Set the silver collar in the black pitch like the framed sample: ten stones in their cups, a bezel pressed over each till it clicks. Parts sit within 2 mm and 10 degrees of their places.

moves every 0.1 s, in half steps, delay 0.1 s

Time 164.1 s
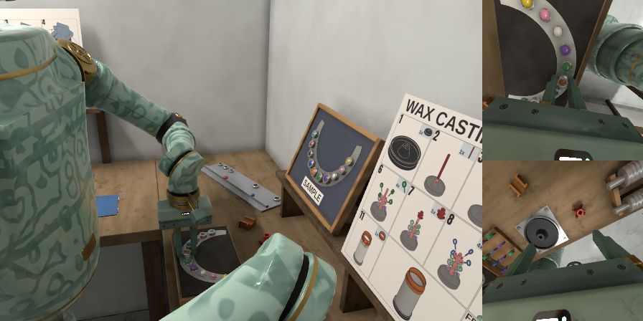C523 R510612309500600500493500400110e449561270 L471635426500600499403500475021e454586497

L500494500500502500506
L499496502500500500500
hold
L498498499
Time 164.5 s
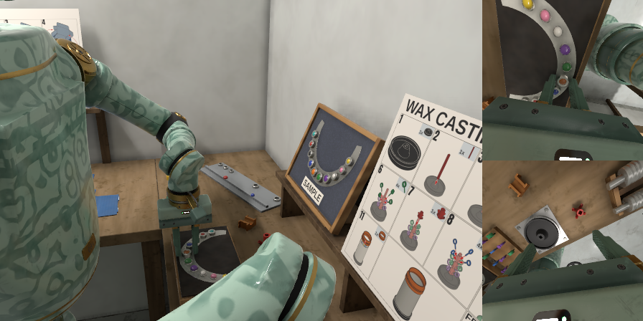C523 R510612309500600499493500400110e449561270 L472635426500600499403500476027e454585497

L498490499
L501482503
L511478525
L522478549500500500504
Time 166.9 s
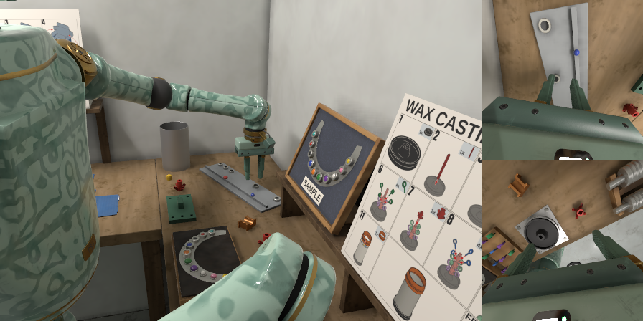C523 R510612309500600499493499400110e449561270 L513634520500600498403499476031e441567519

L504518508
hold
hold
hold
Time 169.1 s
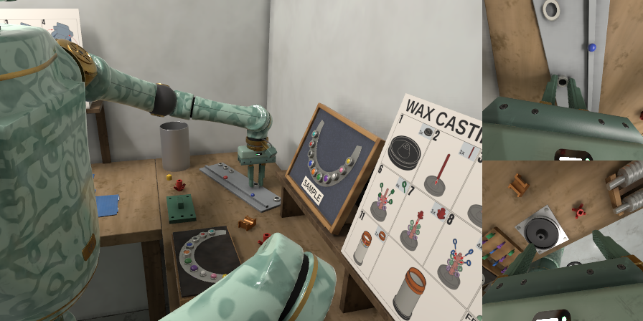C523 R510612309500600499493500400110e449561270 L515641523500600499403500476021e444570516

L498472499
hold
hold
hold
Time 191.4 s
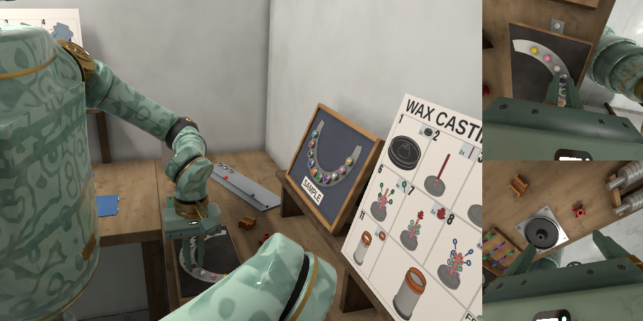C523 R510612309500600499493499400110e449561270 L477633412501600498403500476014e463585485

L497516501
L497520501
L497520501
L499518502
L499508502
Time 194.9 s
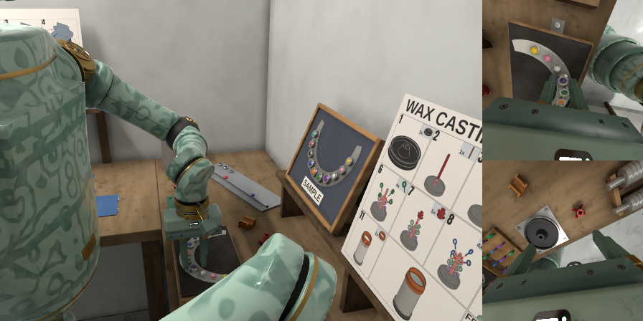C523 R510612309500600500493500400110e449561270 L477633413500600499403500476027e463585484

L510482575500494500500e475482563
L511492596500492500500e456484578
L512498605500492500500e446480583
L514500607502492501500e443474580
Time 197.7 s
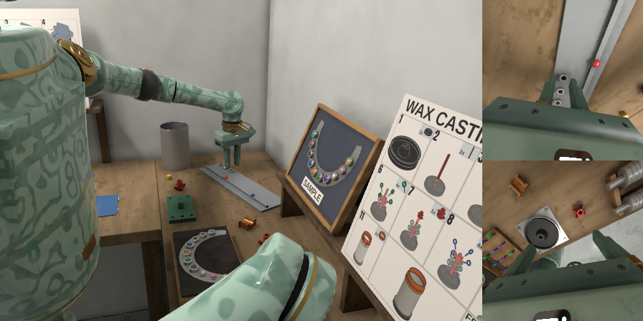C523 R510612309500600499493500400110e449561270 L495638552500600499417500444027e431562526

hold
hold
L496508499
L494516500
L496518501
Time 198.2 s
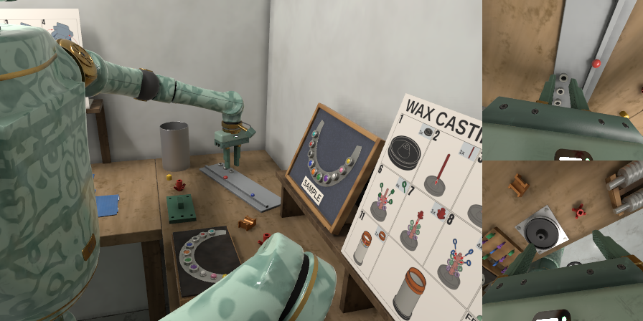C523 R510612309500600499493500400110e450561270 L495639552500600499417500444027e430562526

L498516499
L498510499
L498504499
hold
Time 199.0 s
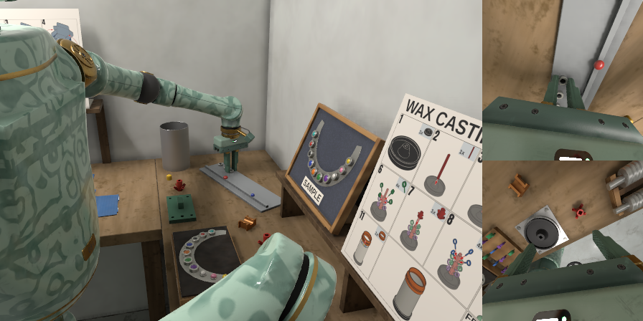C523 R510612309500600499493500400110e450561270 L494642552500600499417500444017e431563525

hold
L500498500
L500492500
L498486499
L498472499
L498464499
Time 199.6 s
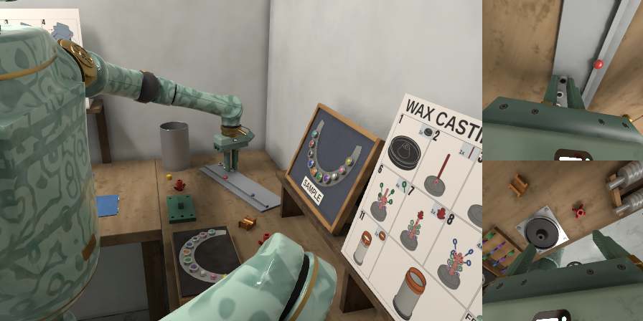C523 R510612309500600499493499400110e450561270 L494641552500600499417500444017e430563525

L500474500
L500490500
hold
hold
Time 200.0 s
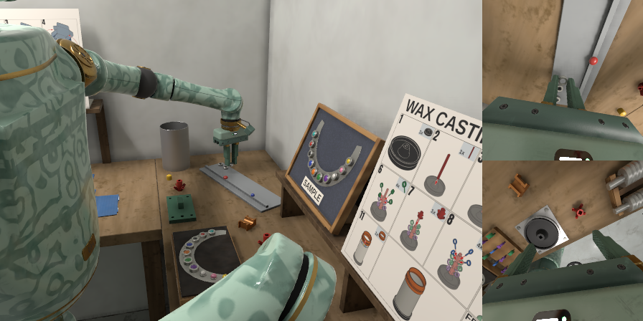C523 R510612309500600499493500400110e449561270 L494636552500600499417500444017e429560527

L499482485
L497466465
L493470437
L490480413
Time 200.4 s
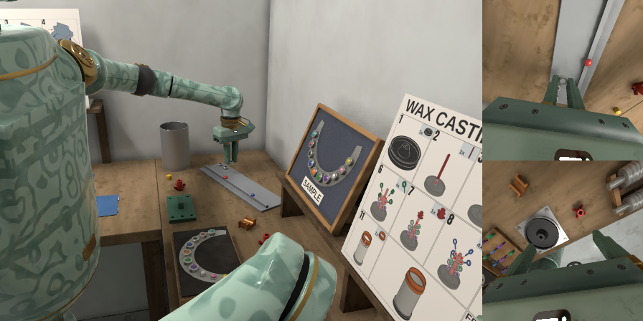C523 R510612309500600499493499400110e450561270 L494632549501600500417500444017e427557528

L490490400
L490496396
L490500396
L490500396
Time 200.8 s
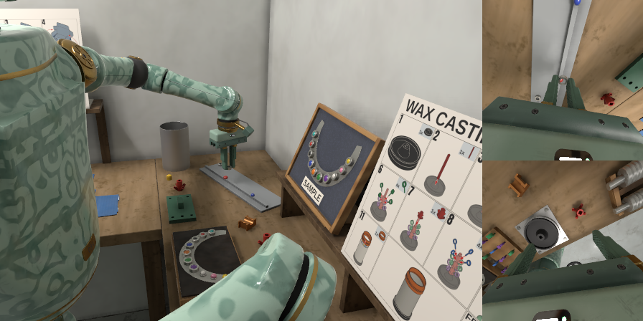C523 R510612309500600499493499400110e450561270 L492630528501600500417501444017e422553530

L490500394
L490500394
L490500394
L490500396
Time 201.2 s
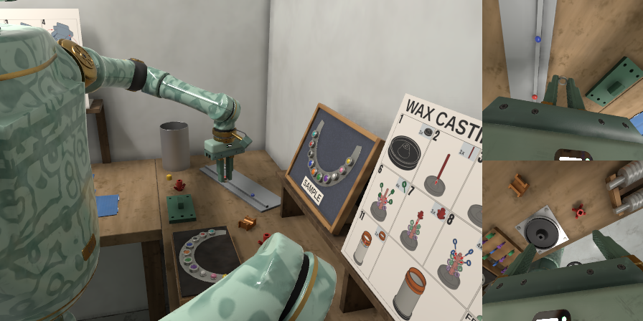C523 R510612309500600499493499400110e450561270 L490630505501600500417500444017e424556529

L490502396
L490500396
L490500396
L491500396
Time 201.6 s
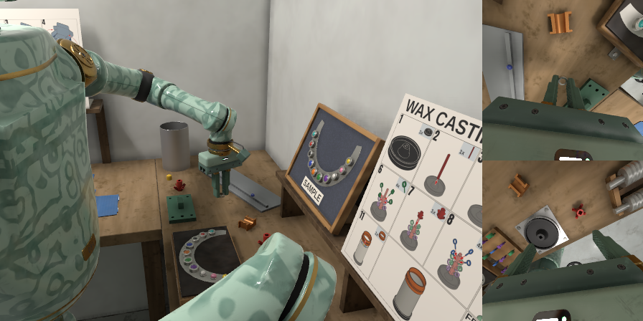C523 R510612309500600499493499400110e450561270 L488630482500600499417500444017e430563525

L490500396
L490500396
L490500396
L490498396
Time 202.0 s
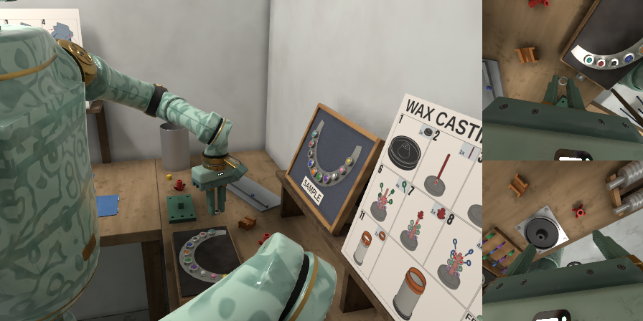C523 R510612309500600499493499400110e450561270 L486630459501600500417500444017e442572517

L490498396
L490500396
L490500396
L489500398
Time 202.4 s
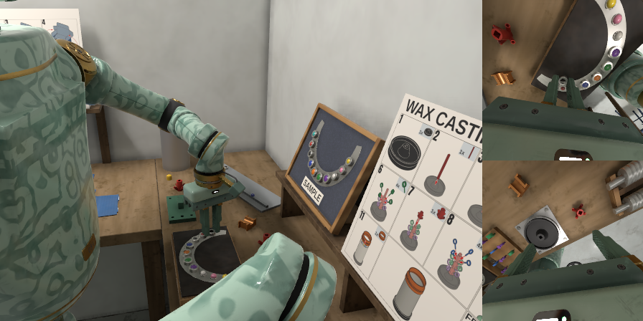C523 R510612309500600499493499400110e450561270 L484630436500600500417500444017e455579502

L490500402
L490502413
L493508437
L496514461
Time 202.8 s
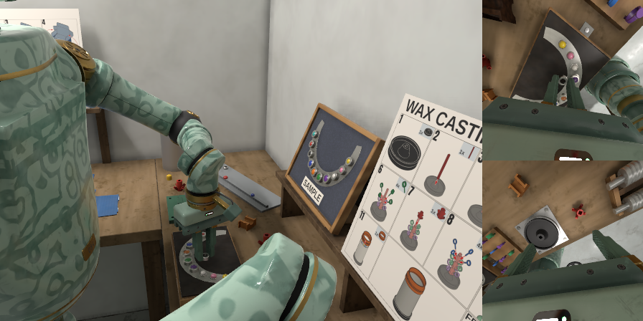C523 R510612309500600499493499400110e450561270 L482630414500600500417500444017e466582485

L497510482
hold
hold
hold
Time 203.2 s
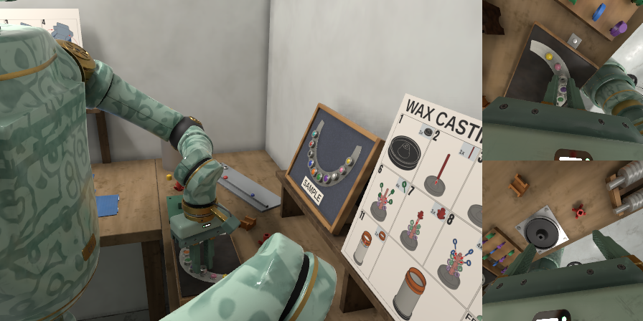C523 R510612309500600499493500400110e450561270 L482632409500600499417500444017e467583480

hold
L500504500
L500510500
L498510499e490514499
L497508501
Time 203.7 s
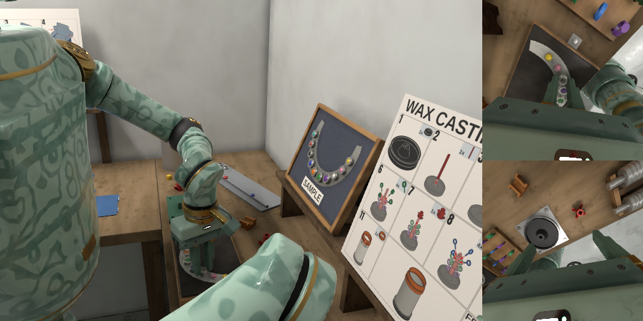C523 R510612309500600500493500400110e449561270 L482634409500600499417500444017e466584480

L497506503
hold
L497504501
L496500499
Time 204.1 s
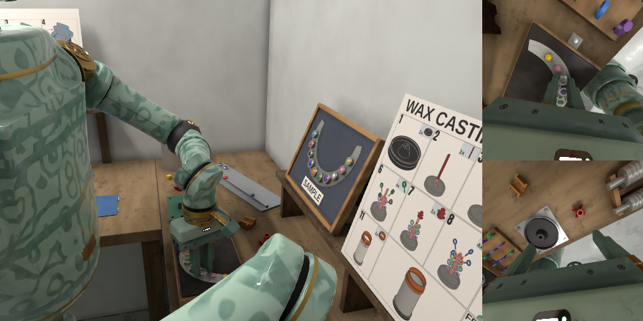C523 R510612309500600500493500400110e449561270 L482635409500600499417500444017e465586480

L499500497
L501500496
L503500499
L502500501
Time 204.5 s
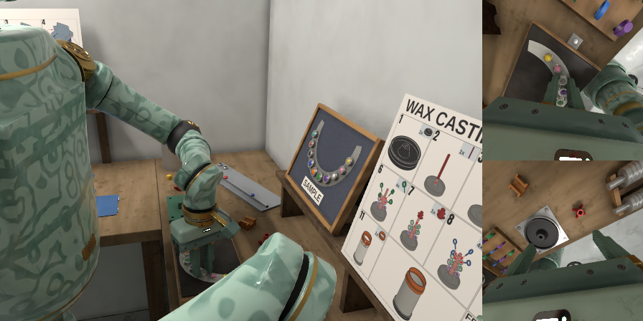C523 R510612309500600499493499400110e450561270 L482635409500600500417500444017e465586480

L501500503
L501500504
L499500504
L497500503
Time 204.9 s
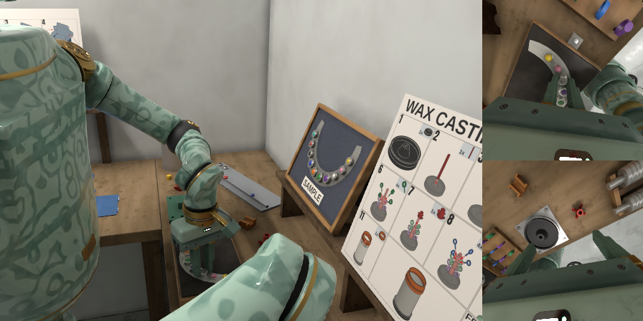C523 R510612309500600500493500400110e449561270 L482635409500600499417500444017e465586480

L497502501
L500504500
hold
L500504500
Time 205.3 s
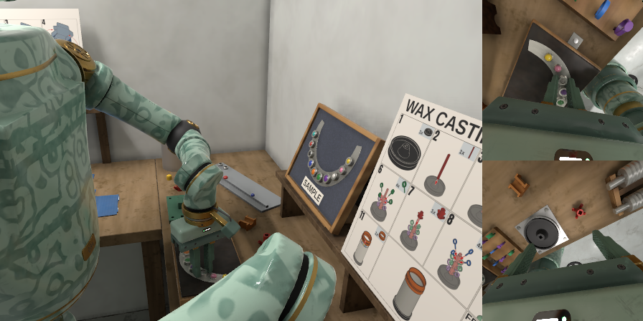C523 R510612309500600499493500400110e450561270 L482635409500600499417500444017e465586480

hold
hold
L500502500
L500500500
L499500497
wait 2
L500502500
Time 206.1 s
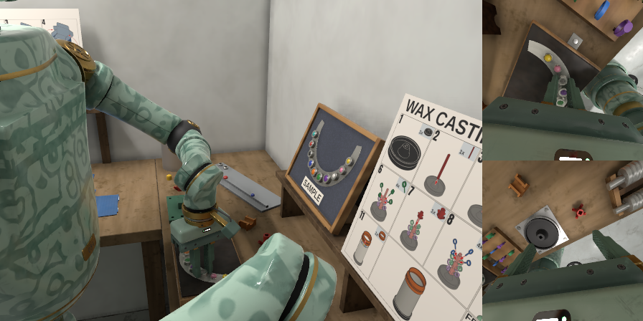C523 R510612309500600500493500400110e450561270 L482635409501600499417500444017e465586480

L502502501
L501502503
hold
L499502504
L497502503
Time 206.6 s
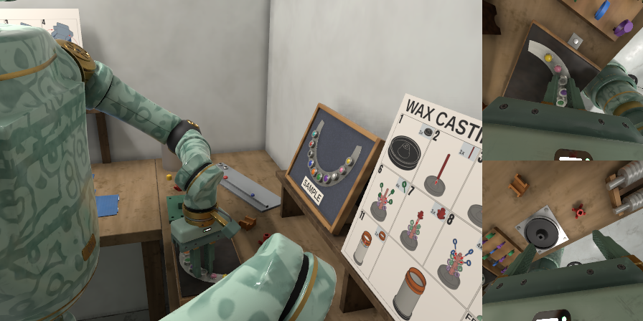C523 R510612309500600500493500400110e449561270 L482635409500600499417500444017e465586480

L496502501
L497502497
hold
L501502498
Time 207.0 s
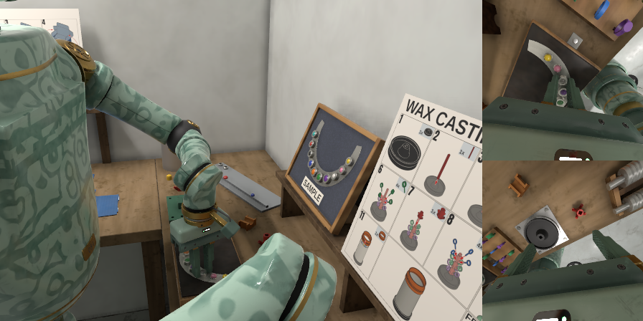C523 R510612309500600499493499400110e450561270 L482635409501600499417500444017e465586480

L503502499
L504502501
L503502503
L501502504
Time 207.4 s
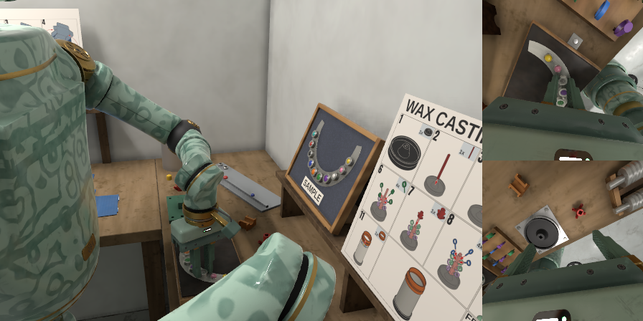C523 R510612309500600500493500400110e450561270 L482635409500600499417500444017e465586480

L498502506
L497504501
L498506499
hold
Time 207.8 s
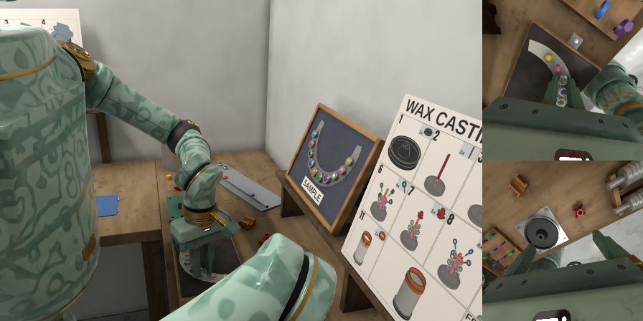C523 R510612309500600500493500400110e449561270 L482635409501600499417500444017e465586480

hold
L501502498
L501500496
hold
hold
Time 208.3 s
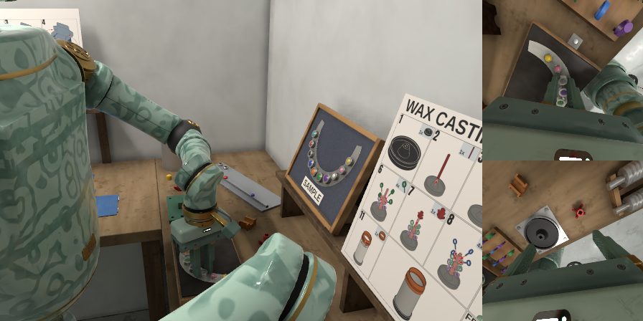C523 R510612309500600499493500400110e450561270 L482635409500600500417500444017e465585480

hold
L499500502
L497500503
L497500503
hold
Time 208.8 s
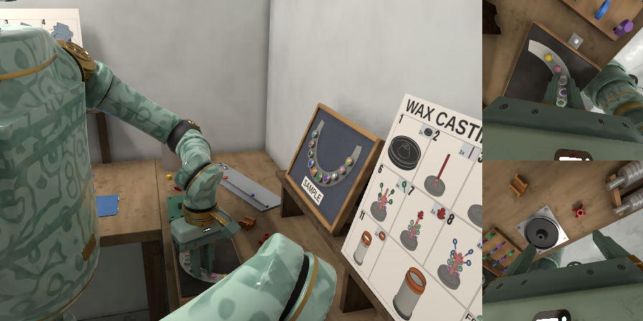C523 R510612309500600500493500400110e449561270 L482635409500600499417500444017e465585480

hold
hold
L500500500
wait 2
L500500500500500500510
L500500500500500500505
hold
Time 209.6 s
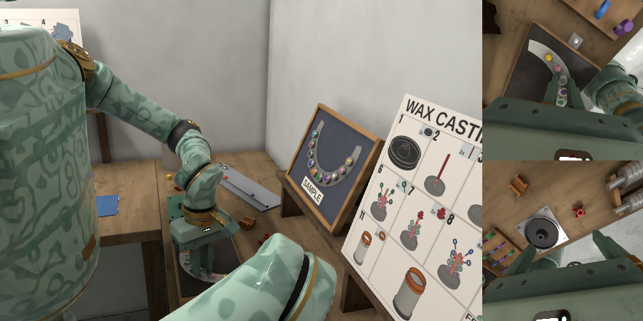C523 R510612309500600500493500400110e450561270 L482635409500600499417500444025e465585480

hold
L498498499
L500490500
L500484500
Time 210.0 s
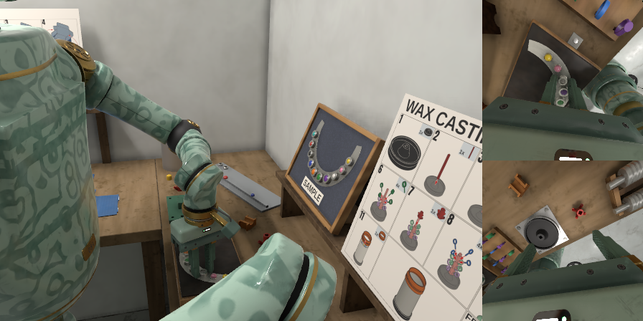C523 R510612309500600500493500400110e450561270 L482635409500600499417500444022e465585480

hold
hold
L499498502
L499498502500500500490
hold
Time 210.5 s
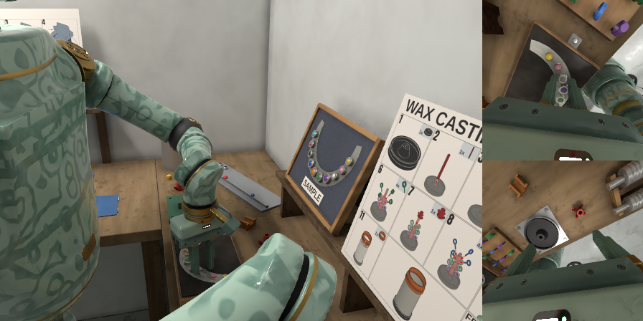C523 R510612309500600500493500400110e450561270 L482633409500600499417500444022e466584480

hold
hold
L498504499
L498510499
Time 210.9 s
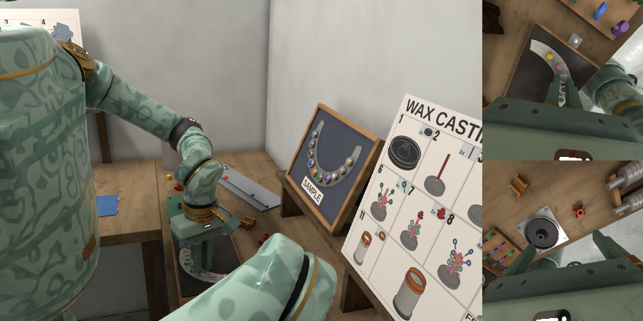C523 R510612309500600500493500400110e450561270 L482633409500600499417500444012e466584480

L500514500
L500514500
L500516500
hold
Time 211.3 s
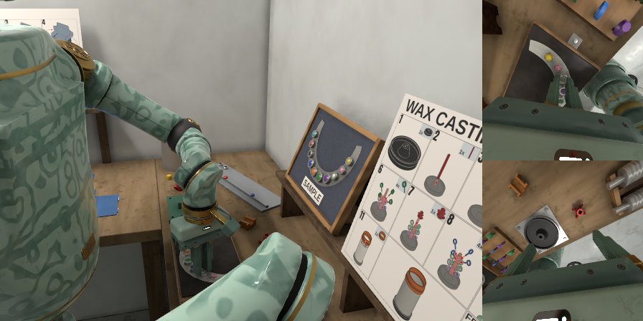C523 R510612309500600499493500400110e449561270 L482634409501600499417500444012e465585480

L499510502
L499500502
L499496502
L498494499
L498496499500500500510
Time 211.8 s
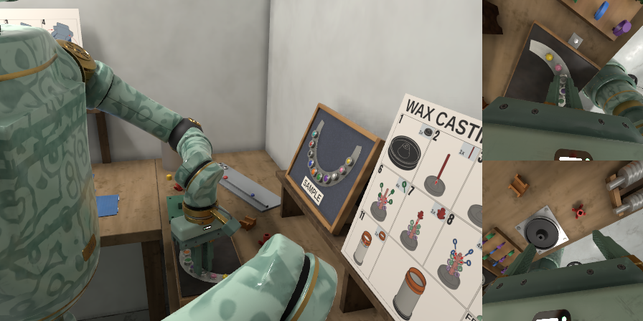C523 R510613309500600500493500400110e450561270 L482634409500600499417500444012e466584480

hold
hold
hold
L500502500
L500510500
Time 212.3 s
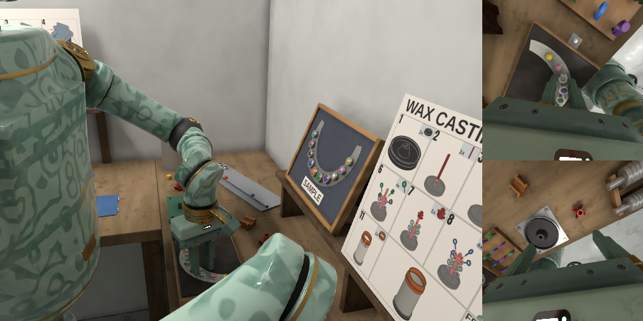C523 R510612309500600499493500400110e450561270 L482633409500600499417500444022e466584480

L498512499
hold
hold
L500498500500500500478
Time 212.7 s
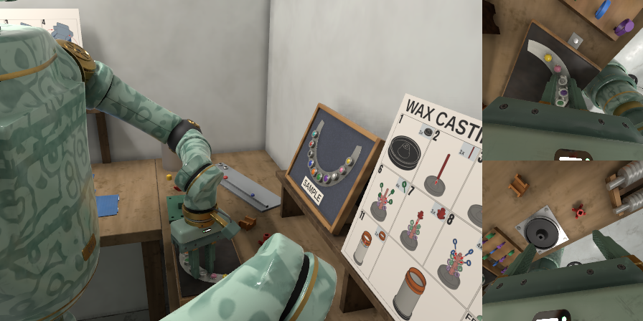C523 R510612309500600499493500400110e449561270 L482635409500600499417500444022e465585480

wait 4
L500498500
L500496500
hold
hold
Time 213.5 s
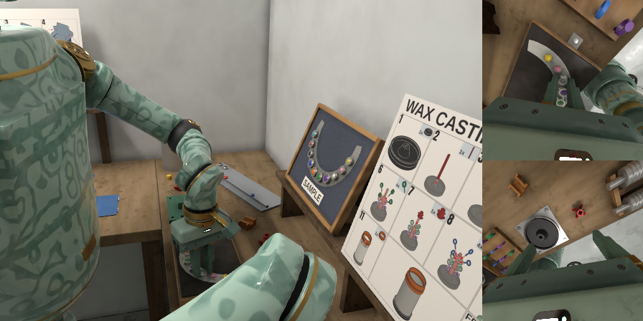C523 R510612309500600500493500400110e450561270 L482635409500600499417499444017e465585480

L500496500501500498510
L500496500501500498505
hold
hold
L497494501e497504501
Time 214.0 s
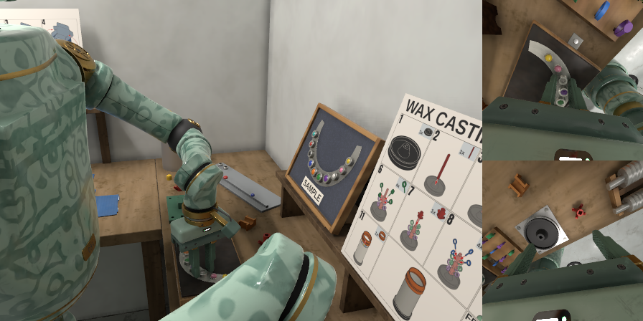C523 R510612309500600500493500400110e449561270 L482635409501600500417500444022e466585480

L497486501
L499480516
L503478543500498500500
L504482573499496502505
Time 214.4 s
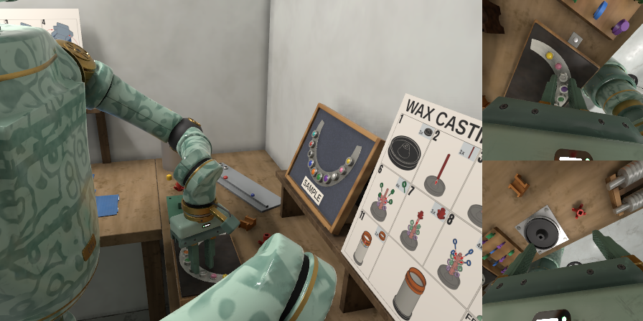C523 R510612309500600500493500400110e450561270 L482632410501600500417500444022e466584481

L505490596500494500500
L504498604500494500500e447484586
L505500607500494500500e439484583
L505500609
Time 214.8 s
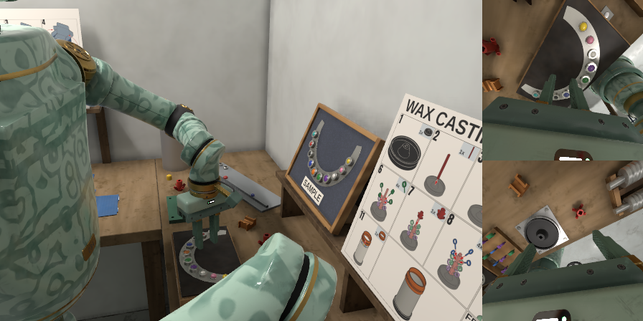C523 R510612309500600500493500400110e449561270 L483630430501600499419500441027e458580498

L505500609502496501500
L505500607502494501500
L505500607500494500500
L507498607500494500500
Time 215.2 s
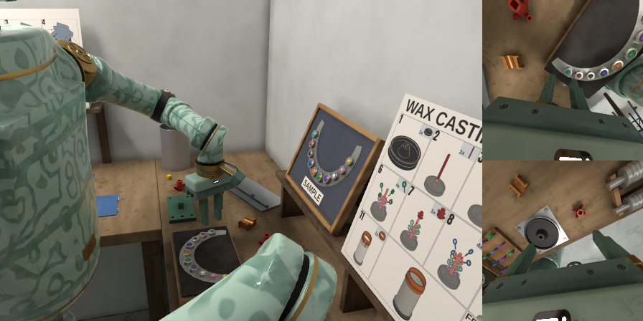C523 R510612309500600500493500400110e449561270 L484630453500600499421500438027e444573515

L505498607500494500500
L505500607502494501500
L505500607502494501500
L505498609500494500500
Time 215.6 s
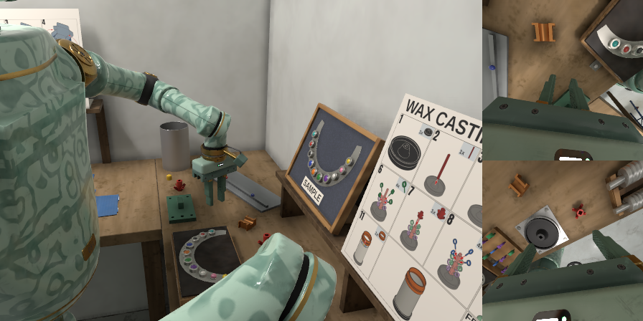C523 R510612309500600500493500400110e449561270 L485630477500600499424500435027e431563525

L505498609
L505498607501496498500
L506498605501494498500
L505498607502494501500
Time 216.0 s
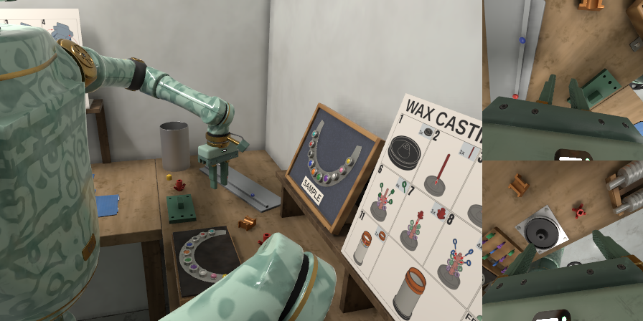C523 R510612309500600500493500400110e449561270 L486630501500600499427499432027e422554530

L505500607502494501500
L505500607500494500500
L503498606501494498500
L503498606503494499500
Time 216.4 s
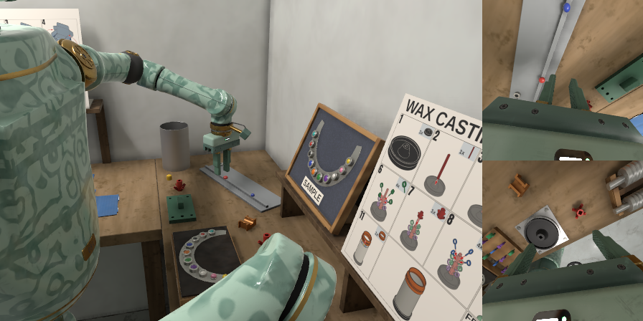C523 R510612309500600500493500400110e449561270 L488630525500600499430499429027e419550531

L505502607502494501500
L505510601500496500500
L506522592501496498500
L504532571503496499500
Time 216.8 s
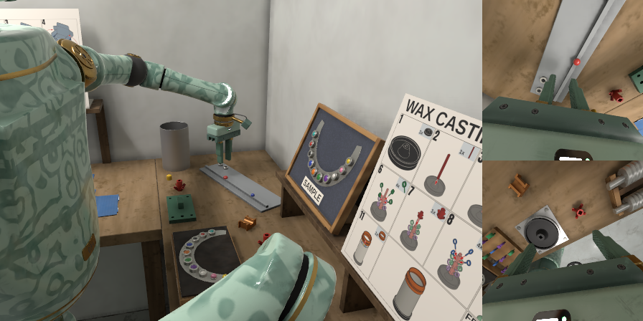C523 R510612309500600500493500400110e449561270 L488631548500600498433499426027e422553530

L501536542
L501528517
L501512504
L500502500
